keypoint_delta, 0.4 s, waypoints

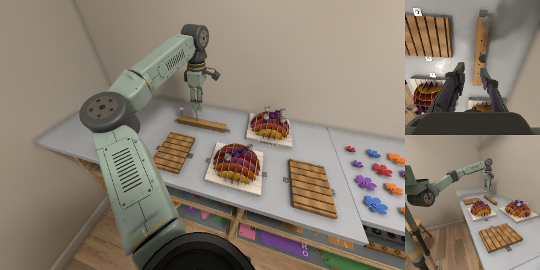R -16 374 575, 3 100 -2, 26 1 97, 33. Base. Camera 514, 0 70 72, 100 0 0

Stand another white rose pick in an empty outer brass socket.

R489520526496501504501499503 B500500500
